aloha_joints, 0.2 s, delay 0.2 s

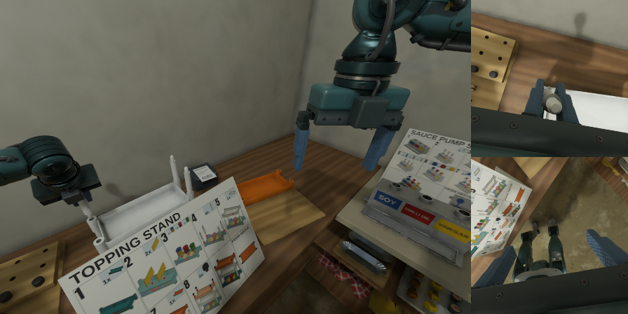R joints 132 41 -102 105 -55 98 -117, 383 -163 1264, 0 0 -100, 0 -100 0, 110. L joints 103 72 -106 109 64 -80 80, 493 422 1071, 37 32 -87, 64 -77 -1, 18. Torso joints 479. Base. Camera 119 1 1431, 86 1 -51, 1 -100 0
[1.805, 1.251, -1.852, 1.900, 1.119, -1.397, 1.397, 0.17, 2.309, 0.719, -1.774, 1.831, -0.964, 1.716, -2.041, 1.00, 0.479, 0.000, 0.000, 0.000]

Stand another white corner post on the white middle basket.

[1.781, 1.259, -1.857, 1.892, 1.107, -1.365, 1.396, 0.00, 2.309, 0.719, -1.774, 1.831, -0.965, 1.717, -2.041, 1.00, 0.479, 0.000, 0.000, 0.000]
